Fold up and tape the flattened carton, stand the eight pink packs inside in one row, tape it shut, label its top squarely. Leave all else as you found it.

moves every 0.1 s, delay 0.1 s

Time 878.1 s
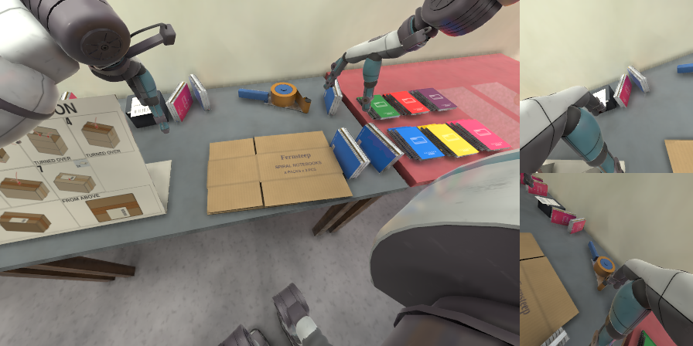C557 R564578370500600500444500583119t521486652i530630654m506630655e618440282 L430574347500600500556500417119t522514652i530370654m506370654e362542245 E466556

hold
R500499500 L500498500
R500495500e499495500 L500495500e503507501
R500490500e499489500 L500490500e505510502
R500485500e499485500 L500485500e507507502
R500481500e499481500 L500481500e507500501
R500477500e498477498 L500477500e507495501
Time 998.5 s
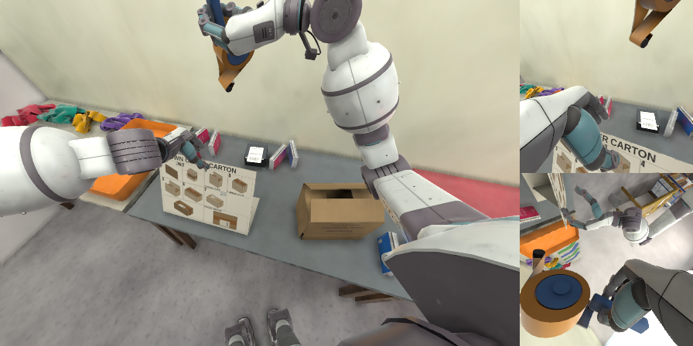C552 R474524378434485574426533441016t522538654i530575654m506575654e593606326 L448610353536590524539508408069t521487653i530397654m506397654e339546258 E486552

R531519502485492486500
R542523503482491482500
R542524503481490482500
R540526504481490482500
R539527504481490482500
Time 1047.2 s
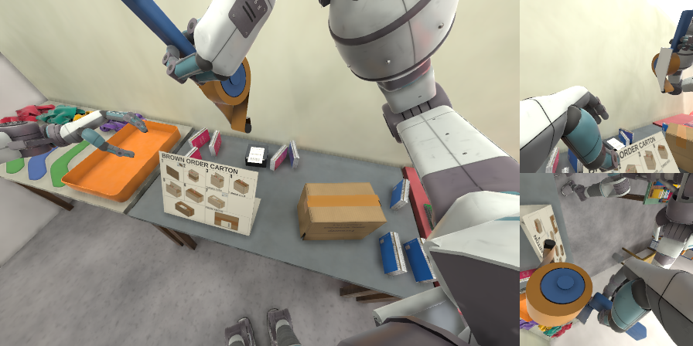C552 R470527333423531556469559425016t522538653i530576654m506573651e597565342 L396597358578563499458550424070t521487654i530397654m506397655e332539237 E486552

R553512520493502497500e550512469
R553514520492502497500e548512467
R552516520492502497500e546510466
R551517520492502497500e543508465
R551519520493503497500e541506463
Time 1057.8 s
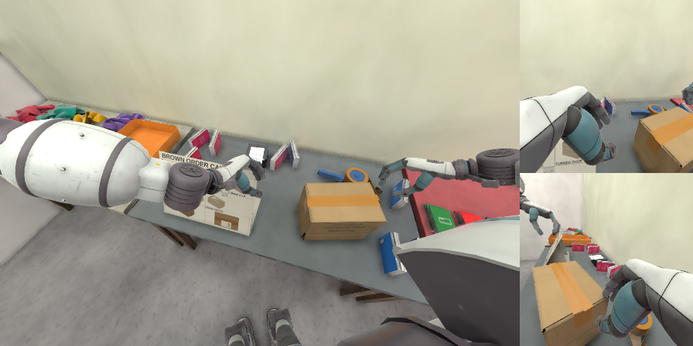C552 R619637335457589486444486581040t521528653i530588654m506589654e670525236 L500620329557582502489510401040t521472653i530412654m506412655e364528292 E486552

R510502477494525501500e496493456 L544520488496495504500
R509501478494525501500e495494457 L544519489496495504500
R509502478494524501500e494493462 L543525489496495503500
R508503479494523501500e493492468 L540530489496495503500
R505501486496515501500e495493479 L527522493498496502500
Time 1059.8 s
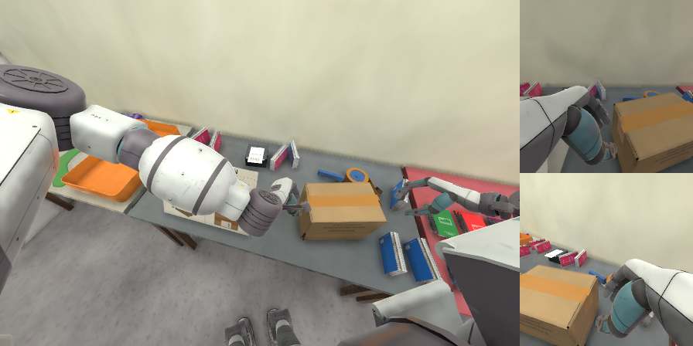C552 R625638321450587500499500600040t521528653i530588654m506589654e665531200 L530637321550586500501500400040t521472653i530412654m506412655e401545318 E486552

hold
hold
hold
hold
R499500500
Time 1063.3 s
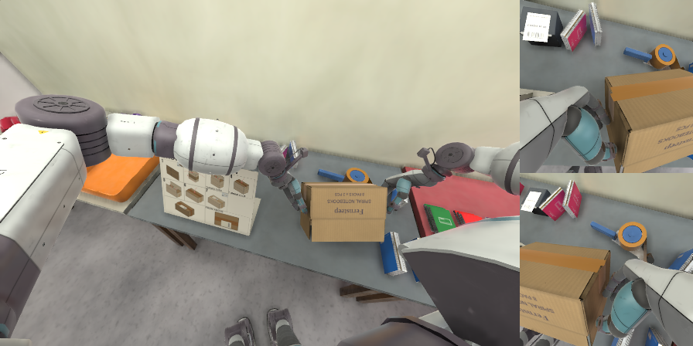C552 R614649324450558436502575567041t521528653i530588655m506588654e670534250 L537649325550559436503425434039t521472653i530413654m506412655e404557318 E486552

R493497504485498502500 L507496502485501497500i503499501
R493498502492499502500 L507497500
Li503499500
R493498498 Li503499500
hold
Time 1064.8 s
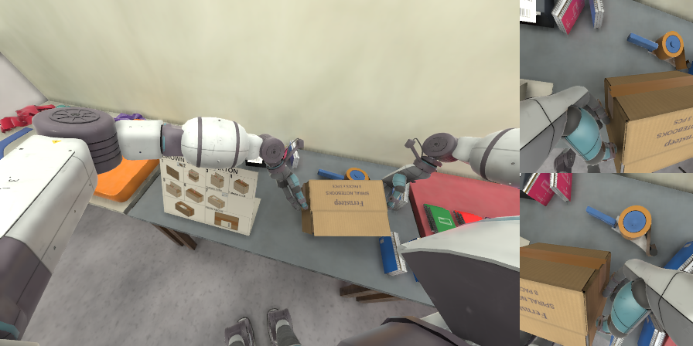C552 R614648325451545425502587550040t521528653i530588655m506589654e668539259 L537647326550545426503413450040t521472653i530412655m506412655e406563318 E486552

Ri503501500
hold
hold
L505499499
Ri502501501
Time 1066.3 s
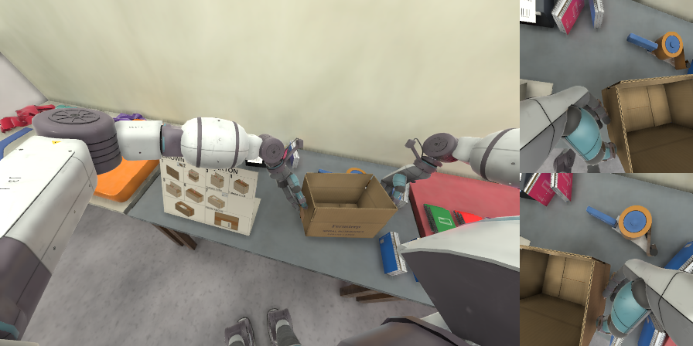C552 R614648325451544425502587550040t521528653i530588655m506589654e668539259 L537647326550544426502413450040t521472653i530412654m506412655e405563318 E486552

hold
hold
R505502501502501502500 L514502505501503498500
R514506502504503502500 L524505513503505498500
R520508502505505502500 L531507516505506498500i502500501e532506510
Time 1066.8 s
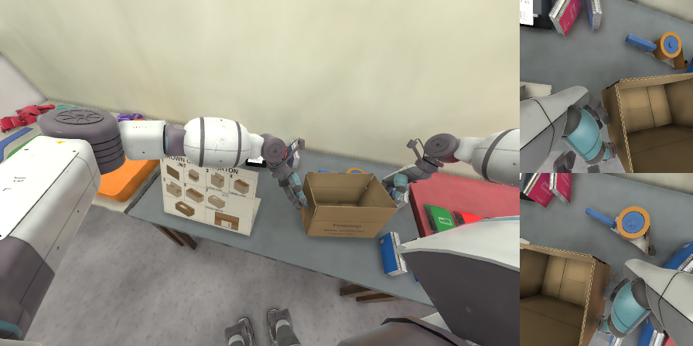C552 R616648326450546427503586552040t521528653i530588655m506589654e669539259 L540648328548545425501414449040t521472653i530412654m506412655e408564318 E486552

R521509502505505502500 L531507517506506498500e532504509
R520508503505505502500 L530507516505506498500e532506508
R518507503505505501500 L528508516505505498500e531508506
R515509502505504501500 L525509514505505497500e527509504
R512511502505503501500 L522510511505504497500
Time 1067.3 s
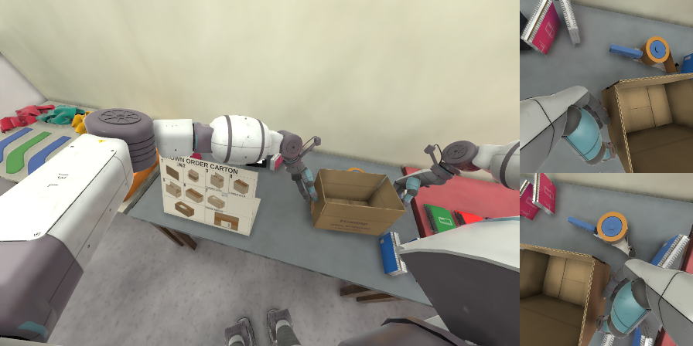C552 R628653327443552436508581558040t521528653i530588655m506589654e669536255 L552653337541551425495419442040t521472653i530412655m506412655e423567323 E486552

R506514501504502501500 L515514505504502498500
R500515500503500501500 L509515500503501498500
R496515500 L504515498503501498500i502500500
R496514500503499501500 L502514498
R501509499504500501500 L496508499503500498500
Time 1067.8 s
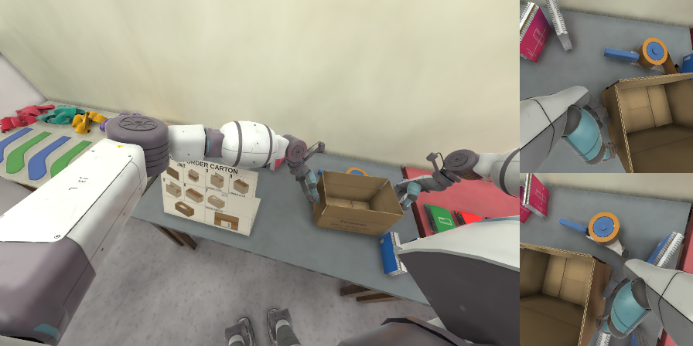C552 R631661327442555440510578562040t521528653i530588655m506589654e669537256 L556661340539555427492422437040t521472653i530412655m506412655e430571323 E486552

R509500497505500501500 L490499499505500498500
R516483494511500500500e504487471 L483483499511500498500i500499500e474474501
R519469491517500498500i499500500 L479470497517500497500i498500500
R518461489522500497500i498500500 L480461496521500497500
R514461489523500497500 L483462493523500497500
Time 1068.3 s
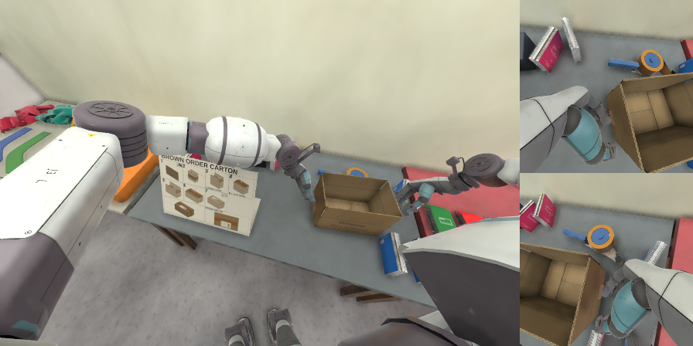C552 R638655325443566452510564576041t521528653i531589655m506589654e670532245 L549654339542567438490436424040t521472653i531412655m506412655e420562322 E486552

R511465491523500497500 L487465494523500497500
R509470493523500497500 L491469495523501497500
R508473494524500497500 L493472496523501497500
R507472494524501498500 L493473496523500497500e478502492
R506472492524501498500 L492473495523500497500e480508491
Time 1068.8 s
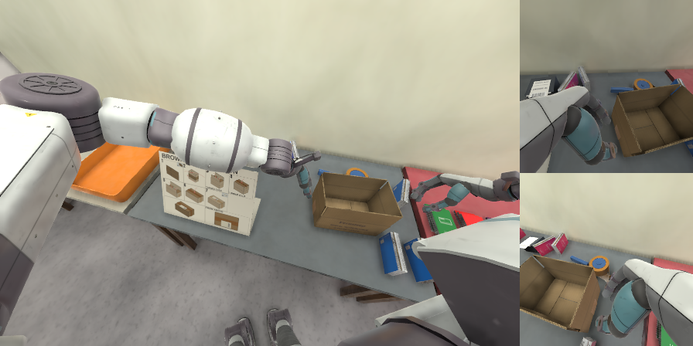C552 R643639323448584485513525596041t521528653i530589655m506589654e668524214 L543638338546584471487474404040t521472653i530412655m506412655e406548320 E486552

R505474492522500498500 L493475495522500497500e482512491
R503485495514500498500 L496484498515500498500
R502495499
hold
hold
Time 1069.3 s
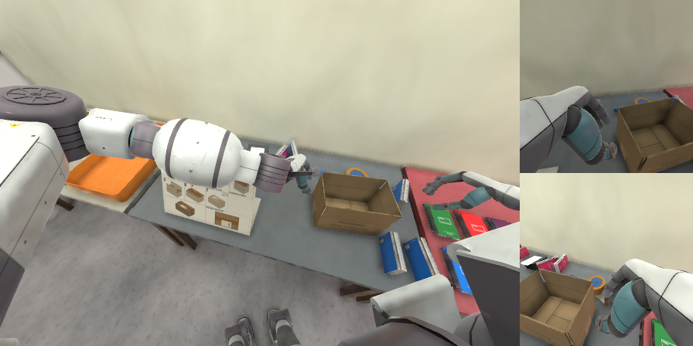C552 R645630322451587507514500599041t521528653i530589655m506589654e663533192 L541629338550587493486500401040t521472653i530412655m506412655e399552318 E486552

hold
hold
R499499498 L500499498
R499499498 L500500498
hold
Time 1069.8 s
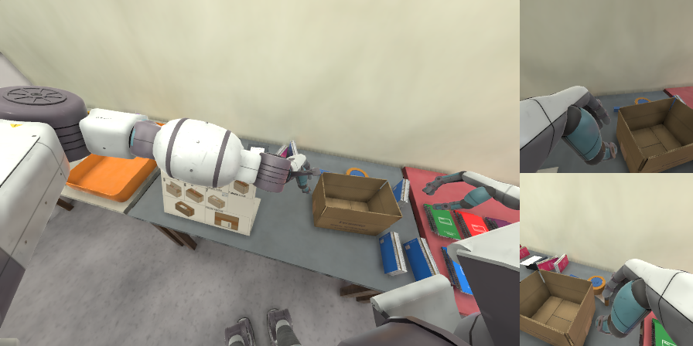C552 R645630322451587507514500599041t521528653i530589655m506589654e663533192 L541629338549587493486500401040t521472653i530412655m506412655e399552317 E486552

hold
hold
hold
Lt500501500i500498500
Lt500509502i500489502m500494501
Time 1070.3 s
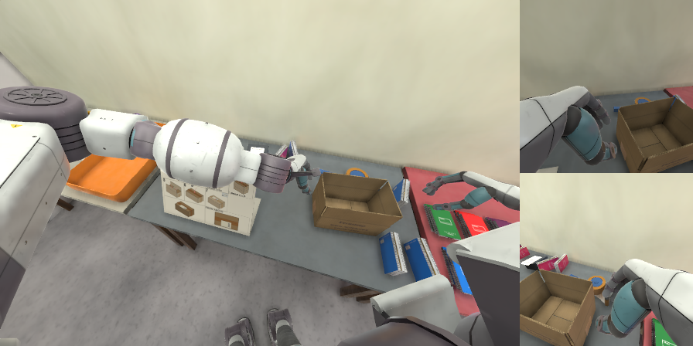C552 R645630322451587507514500599041t521528653i530589655m506589654e663532191 L541630338549587493486500401040t521472653i530412655m506412655e399552317 E486552

Lt500523502i500479502m500481502
Lt500533501i500466500m500471502
Lt500532498i500469497m500467500
Lt500522496m500477498
Lm500486498
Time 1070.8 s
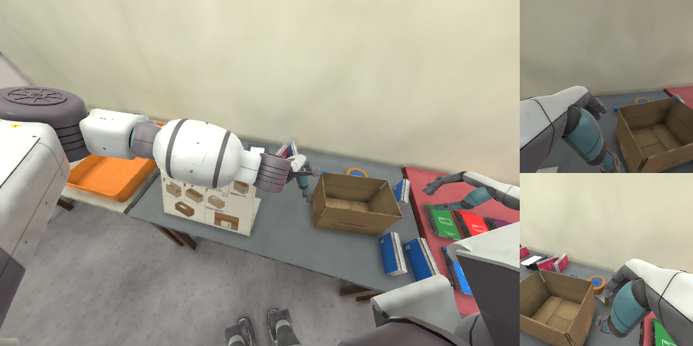C552 R645630322451587507514500599041t521528653i530589655m506589654e663532191 L541630338549587493486500401110t521507654i530375655m506379657e399552317 E486552

Lt500504499
hold
hold
hold
R495492493502490497500t500497500i500503500m500503500
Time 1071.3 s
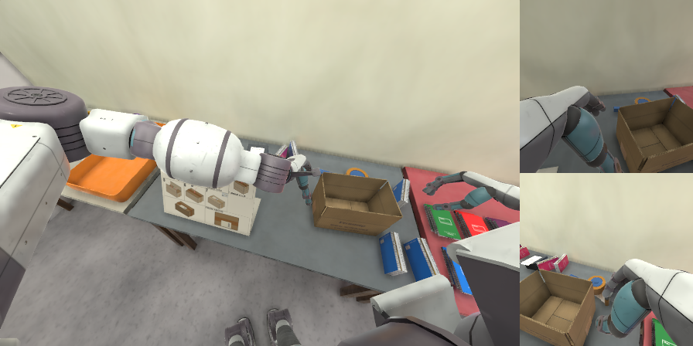C552 R645630322451587507514500599041t521528653i530589655m506589654e663532191 L541630338549587493486500401119t521514652i530370654m506370655e399552317 E486552

R489486485505481494500t500495500i500505500m500505500
R486489481506476492500i500504500
R486497481506475492500
R486503482505475492500
R486506482505475492500
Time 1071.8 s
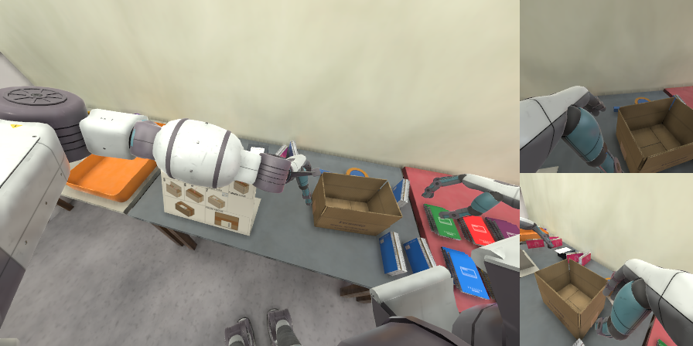C552 R640627314461592499478492597050t521523653i530593655m506593654e660540185 L541629338549587493486500401119t521514652i530370654m506370655e399552317 E486552

R485509482505475492500
R485510482505475492500
R485511481505475492500
R485512480505475492500
R485514480505475492500
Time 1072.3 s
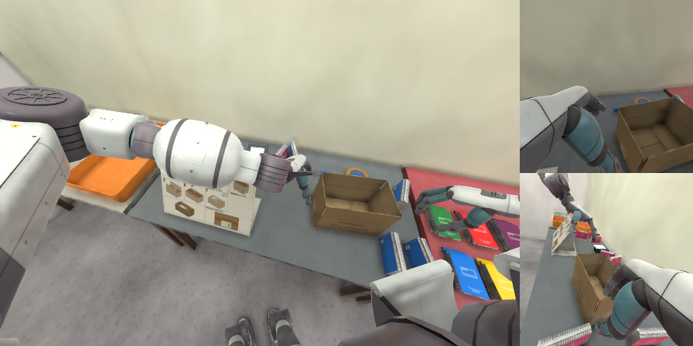C552 R633632303477597494437490577050t521523653i530593655m506593654e660546183 L541630338549587493486500401119t521514652i530370654m506370655e399552317 E486552

R485516480505475492500
R486518481505475492500
R485521481505476492500
R486528481505477492500e502504506
R487532482504479493500e503506507
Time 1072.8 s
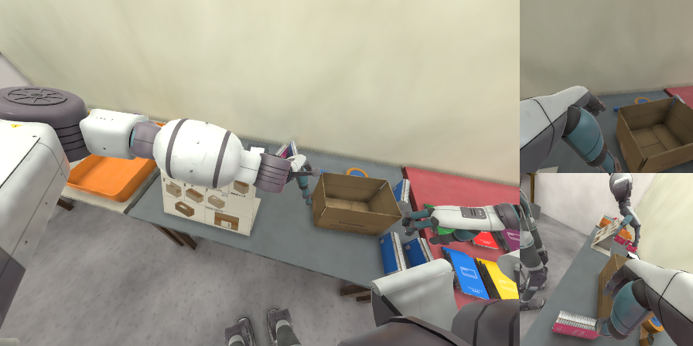C552 R626642293494600498409496541050t521523653i530593655m506593654e660547184 L541630338549587493486500401119t521514652i530370654m506370655e399552317 E486552

R492522489502487496500
R498508496
R500501500500499500500
hold
hold
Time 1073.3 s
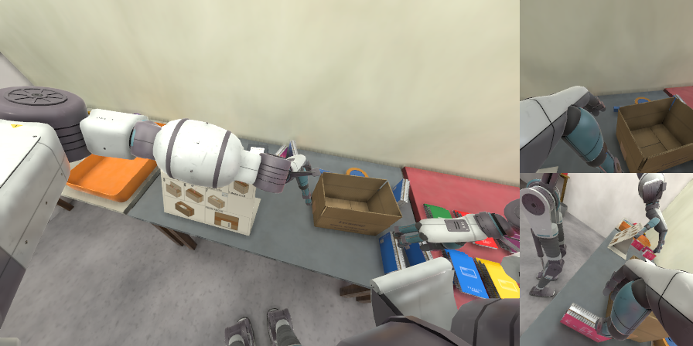C552 R623649290499600501403499525050t521523653i530593655m506593654e661549186 L541630338549587493486500401119t521514652i530370654m506370655e399552317 E486552

hold
hold
R501501501
hold
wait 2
R502519500500500499500
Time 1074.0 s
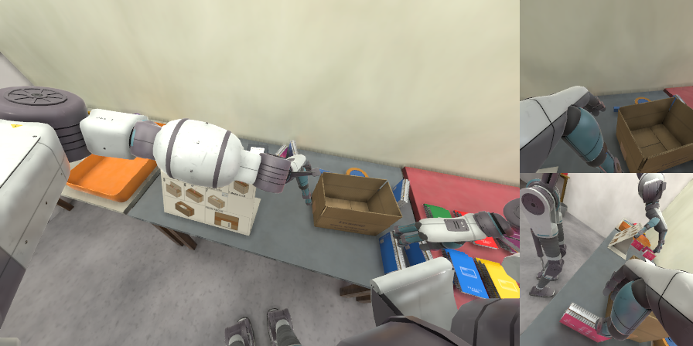C552 R623650290499600500403499525050t521523653i530593655m506593654e661549187 L541630338549587493486500401119t521514652i530370654m506370655e399552317 E486552

R503537500
R503543500499500499500e505513516
R503537501
R501530500
R500523500
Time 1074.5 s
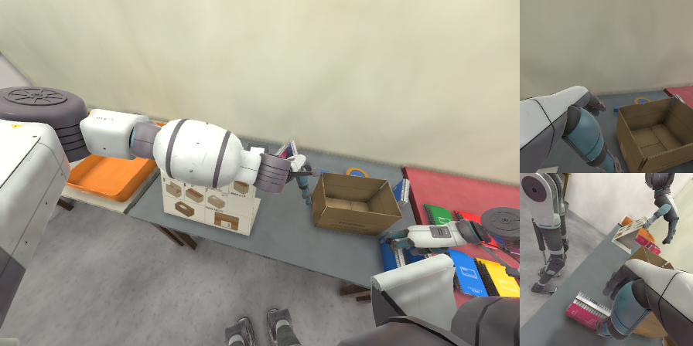C552 R624665290500600499403500525050t521523653i530593655m506593654e663554193 L541630338549587493486500401119t521514652i530370654m506370655e399552317 E486552

R500512499
R500504500
hold
Rt500503500i500497500m500499500
Rt500507500i500494500m500495500
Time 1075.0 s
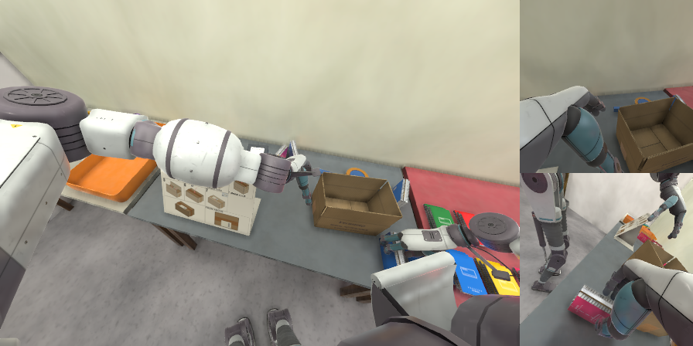C552 R625672290500600500403501525050t521523653i530593655m506593654e664556196 L541630338549587493486500401119t521514652i530370654m506370655e399552317 E486552

Rt500510500i500491500m500492500
Rt500511500i500489500m500489500
Rt500510500i500494500m500489500
Rt500503500i500494500m500495500
Rt500499500i500498500m500501500
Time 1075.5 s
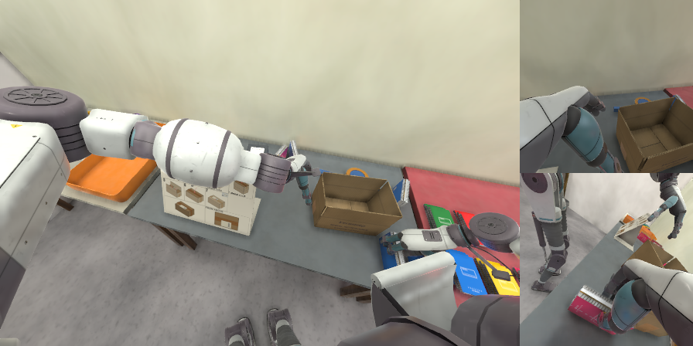C552 R625671290500600500403501525027t521535654i530582655m506582655e664556196 L541630338549587493486500401119t521514652i530370654m506370655e399552317 E486552

Rt501508498i500492498m500498499
Rt502517495i499488496m500495498
Rt502523493i499485495m500493497
hold
Rt502522493i500484495m500492497
Rt503523493
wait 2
R499482500t502522493m501493498
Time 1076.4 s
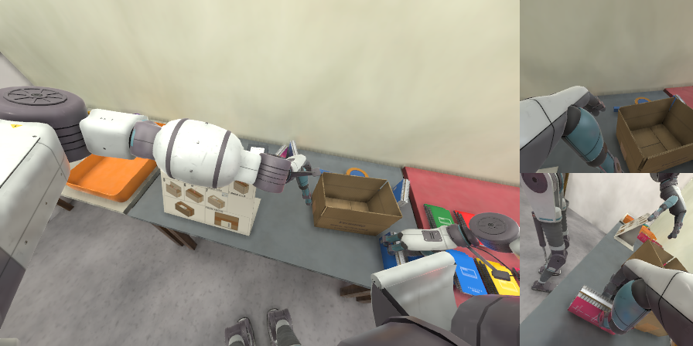C552 R625672290500600500403501525024t521536653i530580655m505581654e664556196 L541630338549587493486500401119t521514652i530370654m506370655e399552317 E486552

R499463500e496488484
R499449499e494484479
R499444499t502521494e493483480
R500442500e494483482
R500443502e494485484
